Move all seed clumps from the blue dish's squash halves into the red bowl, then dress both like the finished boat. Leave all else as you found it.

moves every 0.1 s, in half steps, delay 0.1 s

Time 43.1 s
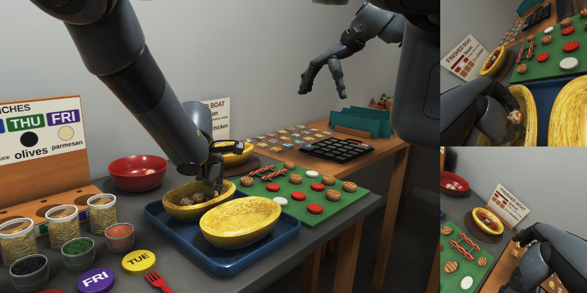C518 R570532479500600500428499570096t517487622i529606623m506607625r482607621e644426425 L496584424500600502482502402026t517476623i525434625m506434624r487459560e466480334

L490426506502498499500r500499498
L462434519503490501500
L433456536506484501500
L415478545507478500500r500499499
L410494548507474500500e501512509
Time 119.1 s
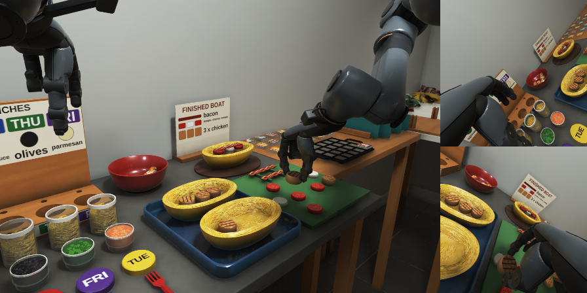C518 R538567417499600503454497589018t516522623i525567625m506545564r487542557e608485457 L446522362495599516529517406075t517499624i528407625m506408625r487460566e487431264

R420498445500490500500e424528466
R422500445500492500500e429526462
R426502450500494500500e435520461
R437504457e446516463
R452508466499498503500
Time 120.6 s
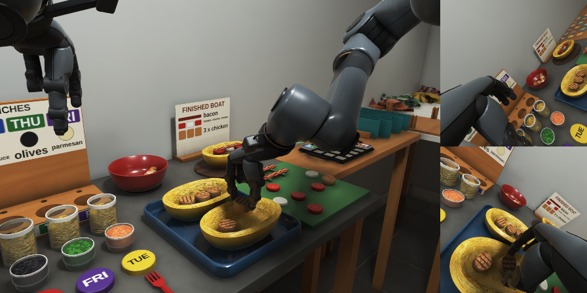C518 R511573397498600503447497585018t517522624i525567625m506545564r486543556e582496440 L446522362495599516529517406075t517499624i528407625m506408625r487460566e486431264

R502536499e496508490
R502528499
R500520500
R501514502499500498500t501506499i500494499
R500506500t500502500i500498500
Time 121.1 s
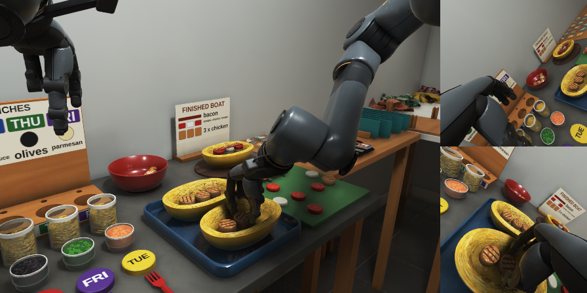C518 R511581397499600503447497585018t517522624i525567625m506545564r486543556e581499437 L446522362495599516529517406075t517499624i528407625m506408625r487460566e487431264

Rt500499500i500501500
Rt500499500
Rt500498500i500501500
Rt500498500i500502500
Rt501495500i501506500m500500502r500499502
Rt500497500m500499505r500499505
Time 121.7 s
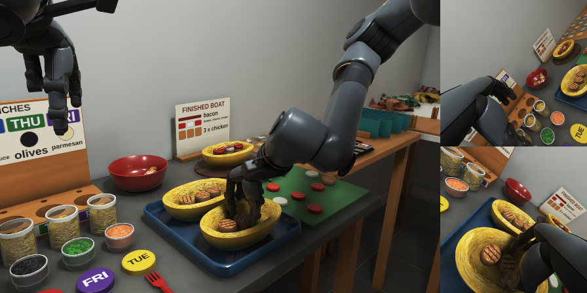C518 R511582397499600502447498585021t517520624i526570626m506545564r486543556e581499437 L446522362495599516529517406075t517499624i528407625m506408625r487460566e487431264

Rt500499500i500503500m500498507r500499505
Rt500501500m500499507r500499505
Rm500500506r500499505
Rt500501500r500499505
hold
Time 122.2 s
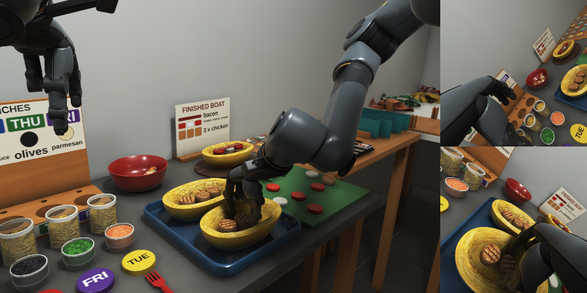C518 R511582397499600502447498585025t517518624i526574625m506543573r487541563e581499437 L446522362495599516529517406075t517499624i528407625m506408625r487460566e487431264

hold
R500484500
R502466503t500498500i500502500
R513446513e509476530
R528434525t500498500e522466543
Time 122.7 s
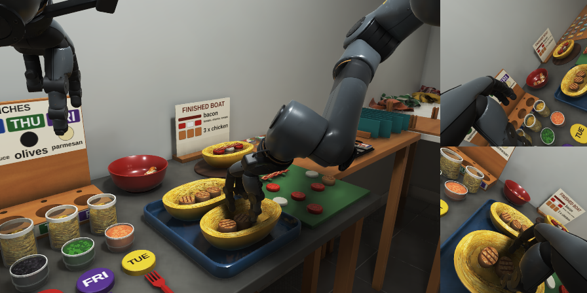C518 R511578397499600502447497585025t517518624i526575625m506544574r487541566e582498438 L446522362495599516529517406075t517499624i528407625m506408625r487460566e487431264

R549450547e546464554
R568474566e568464559
R579492575e580462555
R579498575e582458547
R581500574e585454541
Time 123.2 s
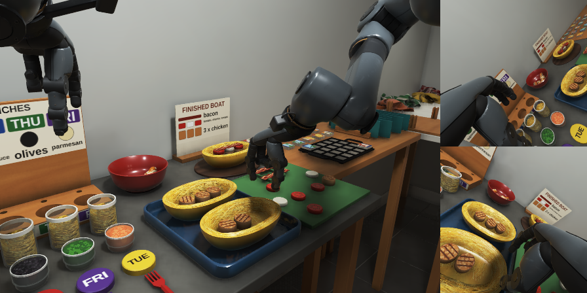C518 R525567411499600502447497584028t517516624i526576626m506544574r487541566e596488453 L446522362495599516529517406075t517499624i528407625m506408625r487460566e486431264

R578500574e585450533
R577500572e585446526
R578500574e587444518
R579500575e586444509
R579500575e584442501
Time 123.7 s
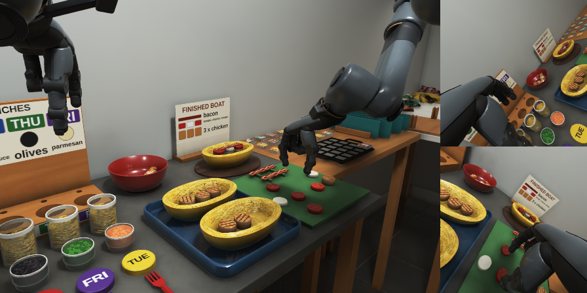C518 R546567432499600502447497584028t517516624i526576626m506544574r487541566e619474461 L446522362495599516529517406075t517499624i528407625m506408625r487460566e486431264

R579500575e577442494
R578502574e573442489
R574508571e563454484
R568518566e549468483
R550534549e522492490
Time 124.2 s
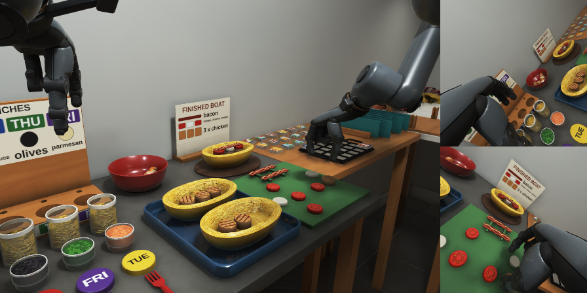C518 R568568453499600503446497584028t517516624i526576626m506544574r487541566e640459459 L446522362495599516529517406075t517499624i528407625m506408625r487460566e486431264

R530546528
R510542512
R502528503
R499514498
hold
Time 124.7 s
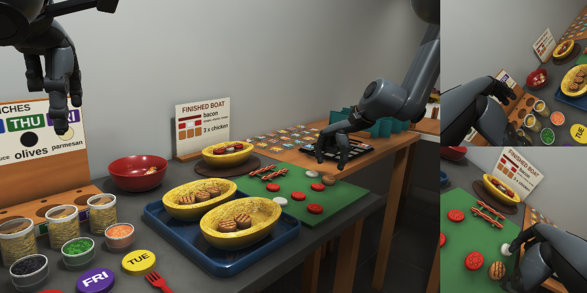C518 R575577461499600502446497584028t517516624i526576625m506544574r487541566e642461458 L446522362495599516529517406075t517499624i528407625m506408625r487460566e486431264

hold
hold
R501514502
R501528502499500503500
R500536500
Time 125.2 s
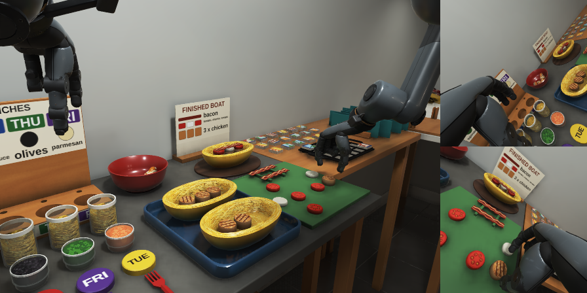C518 R575578460499600503447497584028t517516624i526576625m506544574r487541566e642462458 L446522362495599516529517406075t517499624i528407625m506408625r487460566e486431264

R500534500
R500528500e485518502
R502518499
R500508500
hold
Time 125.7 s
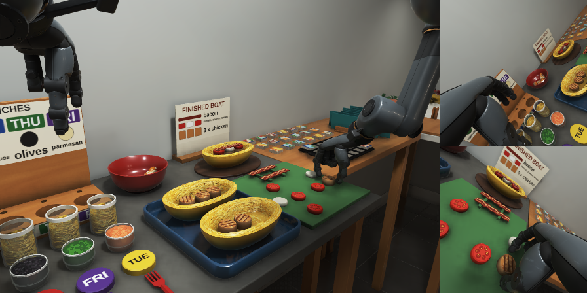C518 R575587461498600502447497584028t517516624i526576625m506544574r487541566e639468458 L446522362495599516529517406075t517499624i528407625m506408625r487460566e486431264

hold
Rt500504500i500495500
Rt500506500i500493500
Ri500493500
Rt500505500i500493500
Rt500500499i500497499
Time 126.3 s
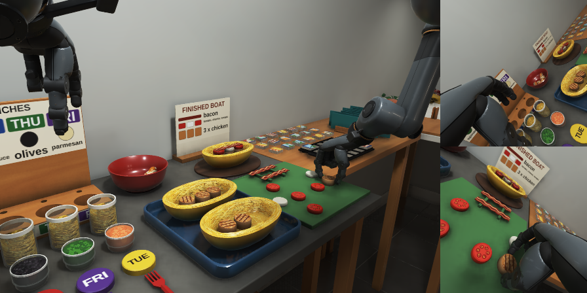C518 R575587460498600502447497584021t517520624i526571626m506544574r487541566e639468458 L446522362495599516529517406075t517499624i528407625m506408625r487460566e486431264

Rt500504499i499494498
Rt500509498i499491497m500500497r500500497
Rt501509499
Rm500500497r500500497
Rm500500497r500500497
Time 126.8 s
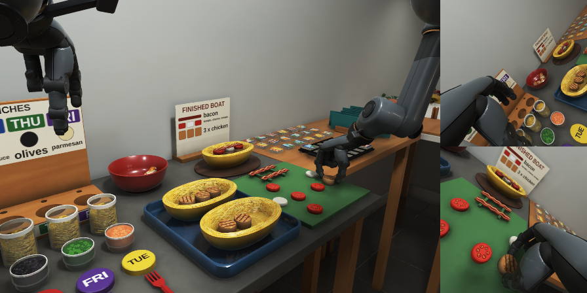C518 R575587461498600502447497584018t516521623i525567625m506544572r487541564e639468458 L446522362495599516529517406075t517499624i528407625m506408625r487460566e486431264

Rm500500497r500500497
Rm500500497r500500497
hold
R500498500m500500497r500501497
R500486500
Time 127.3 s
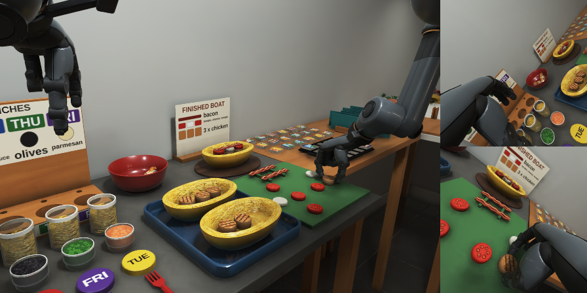C518 R575587460498600502447497584018t516522623i525567625m506544568r487541560e639468458 L446522362495599516529517406075t517499624i528407625m506408625r487460566e486431264

R500470500
R500446500m500500497r500501498
R495426496
R478424481e513454501
R461436461
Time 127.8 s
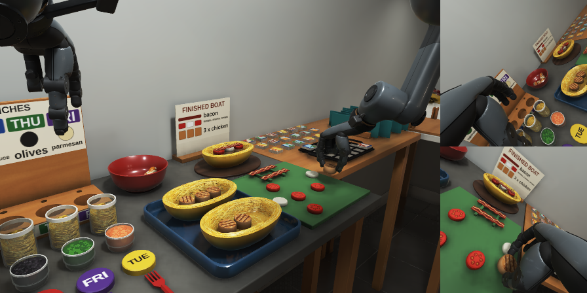C518 R575576460498600502447497584018t516522623i525567625m506544564r486542557e643461458 L446522362495599516529517406075t517499624i528407625m506408625r487460566e486431264

R444462446
R430484435
R427496430e435546518
R427498430e425550512
R430500431e423552506
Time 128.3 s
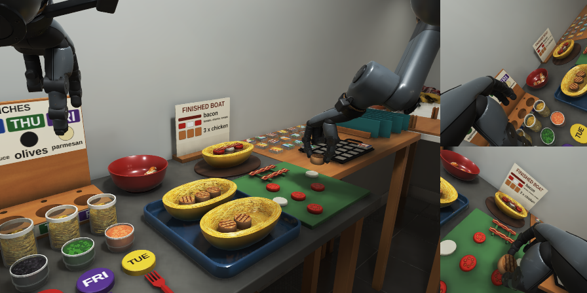C518 R560567445498600502447497584018t516522623i525567625m506544563r486542556e634464461 L446522362495599516529517406075t517499624i528407625m506408625r487460566e487431264

R429500429e422554500
R429498429e421556491
R427498430e419554485
R427500430e418550479
R430500431e420546471
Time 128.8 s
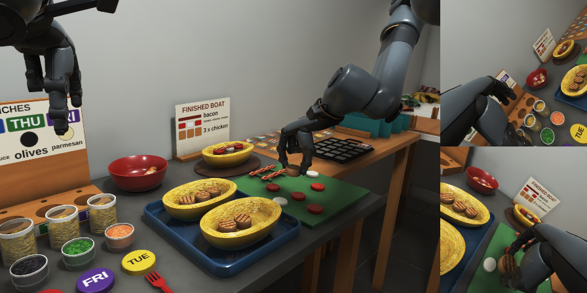C518 R540567425498600502447497585018t516522623i525567625m506544563r486542556e612479460 L446522362495599516529517406075t517499624i528407625m506408625r487460566e487431264

R431500433e424542466
R437502438e431538463
R447504446t503508499i499493499m500501500e442530466
R459508458
R474512474
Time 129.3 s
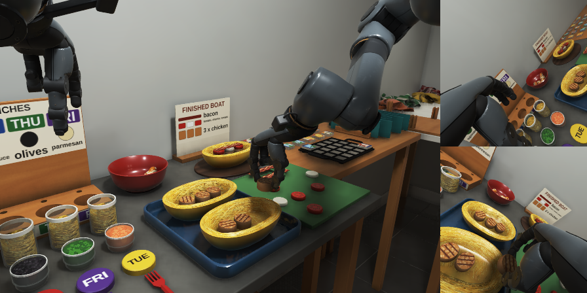C518 R522567408498600502447497585018t517522624i525567625m506544563r486542556e592490450 L446522362495599516529517406075t517499624i528407625m506408625r487460566e486431264

R487512487
R495508496
hold
hold
hold
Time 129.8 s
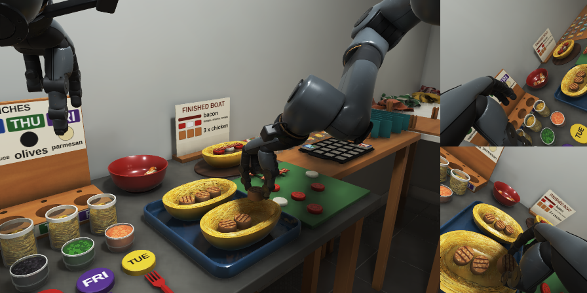C518 R518570404498600502447497585018t518522624i525568625m506545563r486542556e589493446 L446522362495599516529517406075t517499624i528407625m506408625r487460566e486431264

R500510500
R500522500
R500532500
R499536498e492510488
R502534499
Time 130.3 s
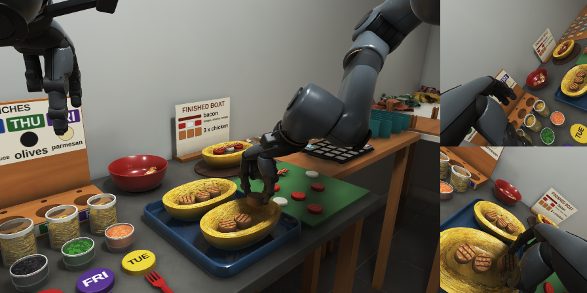C518 R518574404498600502447497585018t518522624i525568625m506545563r486542556e589495445 L446522362495599516529517406075t517499624i528407625m506408625r487460566e486431264

R500526500502500499500t500507499
R500520500
R500512500t500506499i499494499
R501506502t501502500i500498500
Rt501500500i500501500
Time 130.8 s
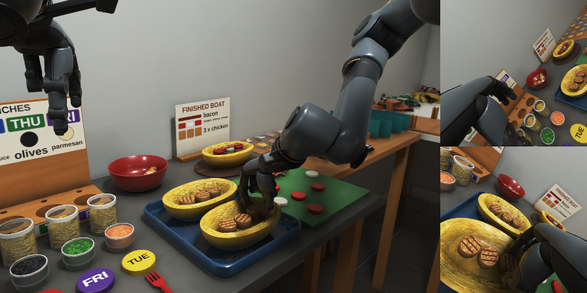C518 R518581404499600503447497585018t516522624i525568625m506545563r486542556e588497443 L446522362495599516529517406075t517499624i528407625m506408625r487460566e486431264

Rt501499500i500501500
Rt501498500i500502500
Rt500497500i500502500
Rt500497500i500502500
Rt500499500i500503500m500499503r500499503
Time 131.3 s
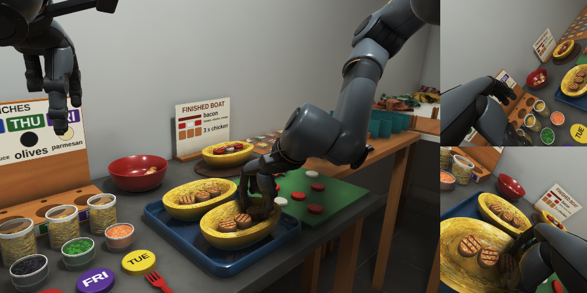C518 R518581404499600503447497584022t517519624i526571626m506545563r486542556e588497443 L446522362495599516529517406075t517499624i528407625m506408625r487460566e486431264

R502500499m500499504
hold
Rt500499500i500503499
R500498500t499497500i500503499m500500504r500499504
R500496500i500503499m500500505r500499505
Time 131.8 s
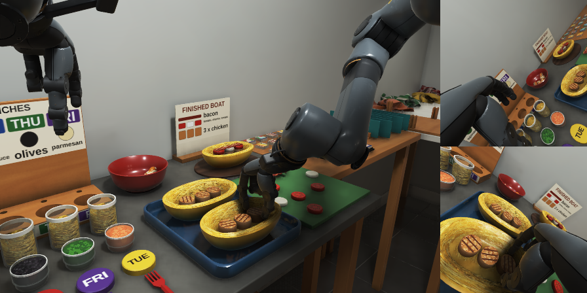C518 R518581404499600503447497585023t518519624i526573626m506544567r487541559e588497443 L446522362495599516529517406075t517499624i528407625m506408625r487460566e486431264

R500496500m500500506r500499505
Ri500502500r500500504
hold
Rm500500501
R500498500t500502500i500500501m500500501
R500484500t500507499i499495500m500500499r500500499
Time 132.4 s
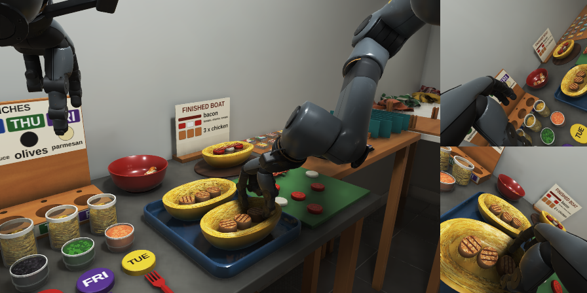C518 R518580403499600503447497585026t517517624i526575624m506544574r487540566e588497443 L446522362495599516529517406075t517499624i528407625m506408625r487460566e486431264

R500468500t500509499i499493499m500500497r500500497
R501454502t500499500i500501500m500500501r500500501e499480517
R498446501i500504501e497476518
R498454501r500500502e500482514
R500470500i500501500
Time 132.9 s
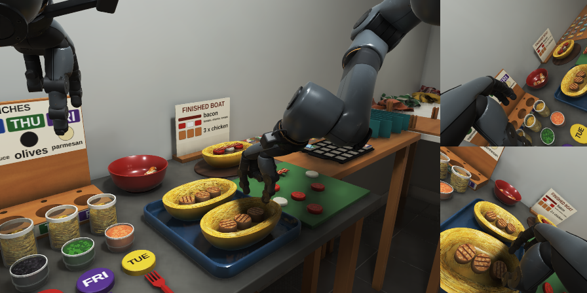C518 R518572404498600503447497584020t517522623i526572625m506544574r487540566e588493446 L446522362495599516529517406075t517499624i528407625m506408625r487460566e486431264

hold
R500496500
hold
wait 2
Rt500496501i500505501
Rt500487502i501511502
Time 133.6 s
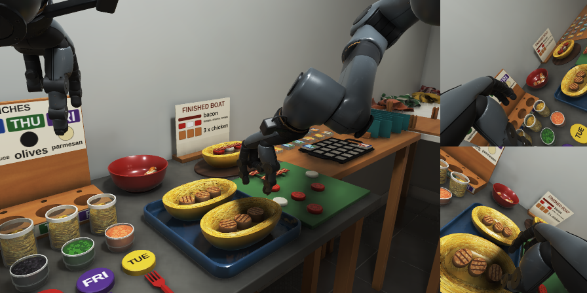C518 R518567404499600503447497585024t517518623i526575625m506544575r487540567e588492447 L446522362495599516529517406075t517499624i528407625m506408625r487460566e487431264

Rt500481501i502522501
Rt500476498i502522499
Rt500482497
Rt500488497i501509497
hold
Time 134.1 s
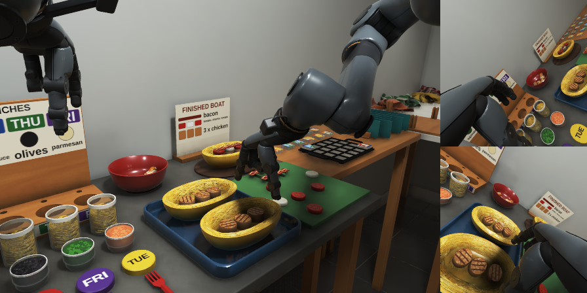C518 R518567404499600503447497585065t517491623i528600625m506544575r487540567e588492447 L446522362495599516529517406075t517499624i528407625m506408625r487460566e487431264

hold
hold
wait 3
R511502510t500509502i500499500
R523502521t500515502i499493500
R539504539t500516498i499490500
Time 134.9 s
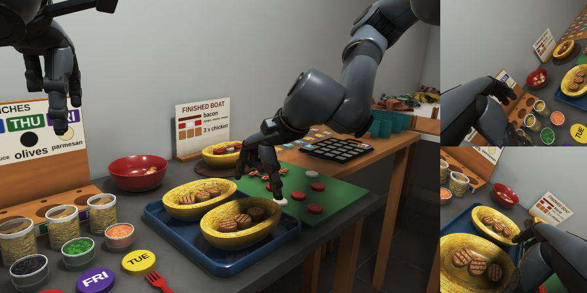C518 R519567404499600503447497584067t517489622i529601625m506544575r487540567e589492448 L446522362495599516529517406075t517499624i528407625m506408625r487460566e487431264

R554504555t500512494i499492499e554470537
R565506565497500499500t500511488i499492493e566460541
R570506569t500510487i499490487e576458537
R574508571499502498500t500504493i499489485e580458529
R571506571t501503495i500497493e579456523
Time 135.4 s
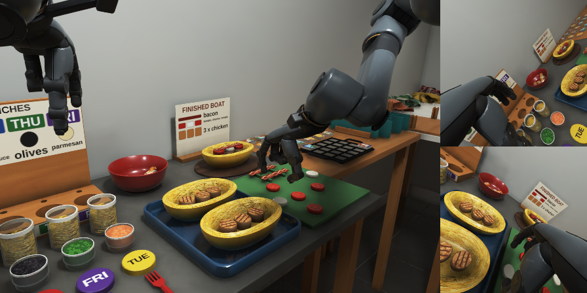C518 R534568420499600502447498585035t517512613i527584619m506544575r487540567e605484457 L446522362495599516529517406075t517499624i528407625m506408625r487460566e486431264

R571506571500502500500t500500499i500498497e577452517
R571508571t500503499i500499501m500500499r500500499e577450513
R571508571497502499500t500501499i500498498m500500499r500499500e571452504
R571512571t500501500i500499500r500499500e568454499
R562522565t500503500i500497499m500500498r500500498e552466495
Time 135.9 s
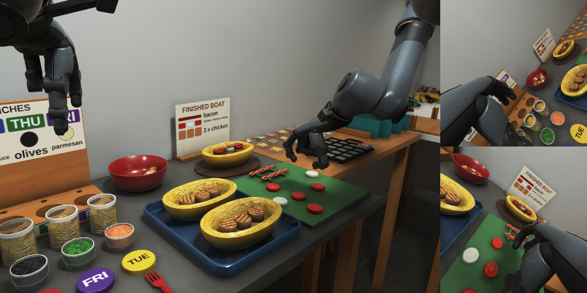C518 R553570440499600501448499585029t517516608i527578611m506544574r487540566e626470461 L446522362495599516529517406075t517499624i528407625m506408625r487460566e486431264

R556534554t500500499i500500499m500500501r500501500
R537544536t500499499m500500501
R516550518
R503542505t500499500r500500501
R499526498
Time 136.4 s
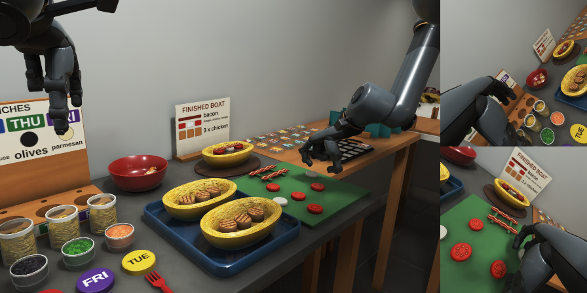C518 R565580452499600500448499585028t517516608i527577609m506544575r487541566e634469460 L446522362495599516529517406075t517499624i528407625m506408625r487460566e486431264

R499512498
hold
hold
R501514502
R501528502e486516500
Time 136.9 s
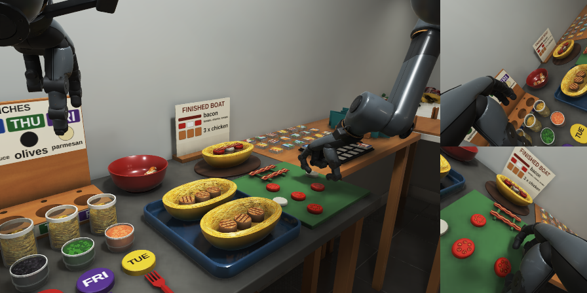C518 R565584452499600501448499585029t517516608i527577609m506544575r487540567e633471459 L446522362495599516529517406075t517499624i528407625m506408625r487460566e486431264

R500534500500502500500
R498534501
R500528500
R500516500
R502508499
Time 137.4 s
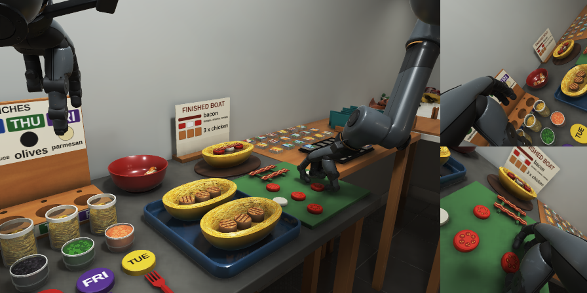C518 R565592452500600501449499586029t517515608i527577609m506544575r487540567e630477458 L446522362495599516529517406075t517499624i528407625m506408625r487460566e486431264

hold
hold
Rt500503500i500497500
Rt500505500i499495500
hold
Rt500504500i499495500
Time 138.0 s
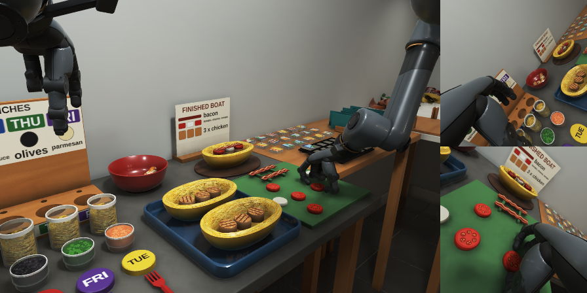C518 R565593452499600501449499586025t517518608i527575609m506544575r487540567e630478458 L446522362495599516529517406075t517499624i528407625m506408625r487460566e486431264

Ri499495500
Rt500502500
Rt500499500i500499500
Rt501501499i500498499m500500498r500500498
Rt501503499i500497499m500500497r500500497
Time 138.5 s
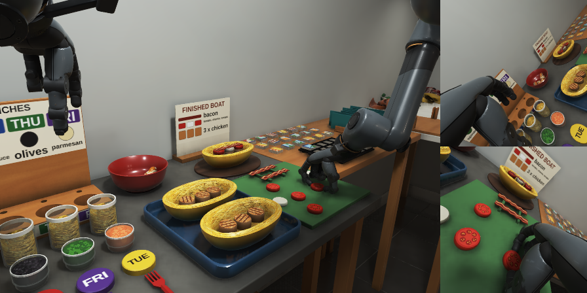C518 R565593452499600501449499586020t517521608i526570609m506544575r487540567e630478458 L446522362495599516529517406075t517499624i528407625m506408625r487460566e486431264

Rt501505499i500495499m500500497
Rm500500497r500500497
Rt500504499m500500497r500500497
Rt500505499i500495498m500500497r500500497
R500498500m500500497r500500497
R500486500m500500497r500500497
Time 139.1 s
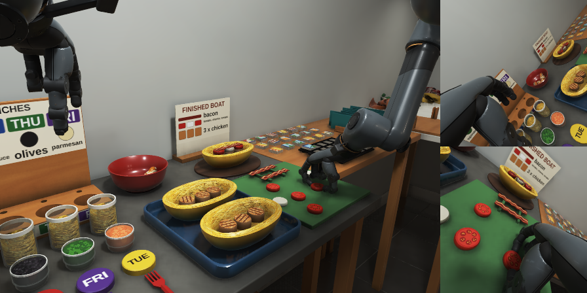C518 R565593452499600501449499586017t517523607i526568609m506544569r487541562e630478458 L446522362495599516529517406075t517499624i528407625m506408625r487460566e486431264

R500470500
R500446500i500496499m500500497r500501498e514460510
R496426498e518450510
R477420491e511454510
R458428482i500496499m500501498r500501499e492470510
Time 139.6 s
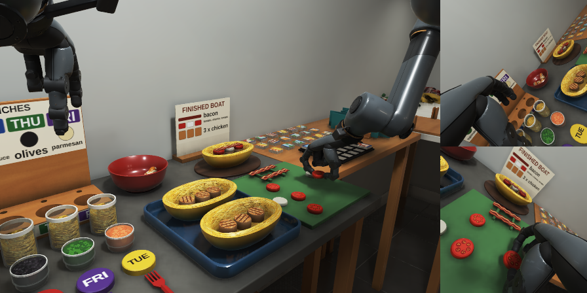C518 R565582452499600501449499586015t517524607i526567608m506544565r487541558e633470460 L446522362495599516529517406075t517499624i528407625m506408625r487460566e486431264

R433452474e463500509
R413478468e437524509
R406494465e422536505
R404498461e416538499
R406500460e415536493
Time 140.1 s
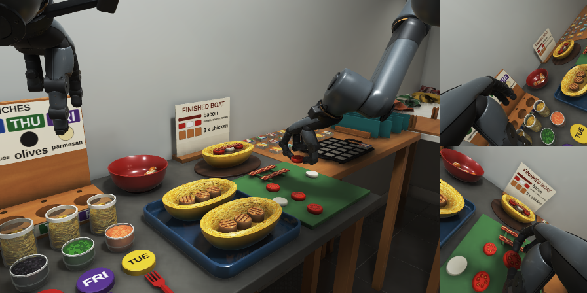C518 R546571444500600500449499586015t517525607i526567609m506545563r486542557e622471462 L446522362495599516529517406075t517499624i528407625m506408625r487460566e487431264

R407500462e419534488
R405498463e417532482
R407500462e418530476
R407500462e420526471
R405500463t500503499i499494498r500501499e421524465
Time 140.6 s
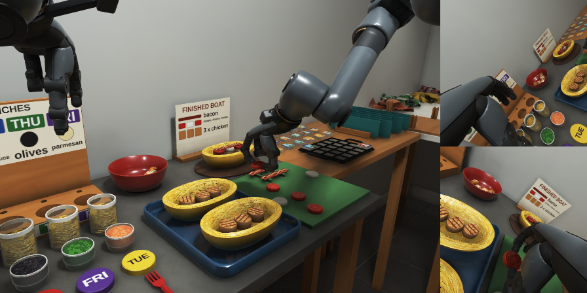C518 R523571434500600500449499586015t517525607i526567608m506545563r486542557e599480458 L446522362495599516529517406075t517499624i528407625m506408625r487460566e487431264

R407500462e423522461
R407498462501498502500e424518456
R410498463e428514451
R416500466e434514449
R431502473e447512453
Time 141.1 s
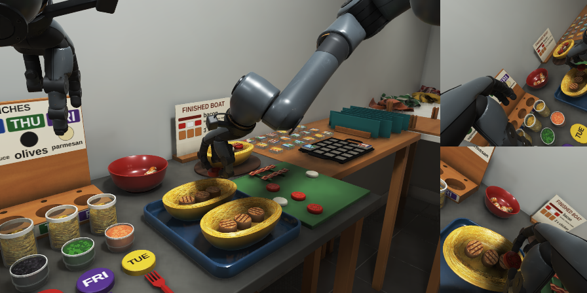C518 R495571423500600501449499586014t516525607i526566608m506545563r486543556e578485446 L446522362495599516529517406075t517499624i528407625m506408625r487460566e486431264

R446504478e461508461
R464508485
R480508491
R492506498
hold
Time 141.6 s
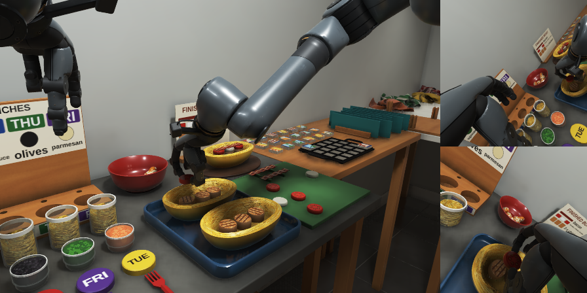C518 R481573417500600501449499586014t516525607i526566608m506545563r486543556e568488436 L446522362495599516529517406075t517499624i528407625m506408625r487460566e486431264

R501500502
hold
R500502500
R502514499
R501526497
R501534497
